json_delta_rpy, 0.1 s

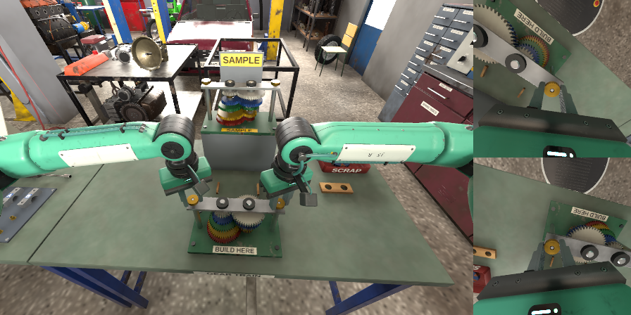R 424 -126 167, 0 0 -100, -33 94 0, 29. L 442 105 167, 0 0 -100, -38 93 0, 29. Base. Camera 138 -3 601, 73 -2 -68, -3 -100 0

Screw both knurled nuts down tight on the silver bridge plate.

{"right": {"position": {"x": -0.1, "y": 0.0, "z": 0.0}, "rotation": {"roll": 0.0, "pitch": -0.4, "yaw": -11.9}, "grip": 0.00}, "left": {"rotation": {"roll": 0.0, "pitch": 0.0, "yaw": -11.9}, "grip": 0.00}}
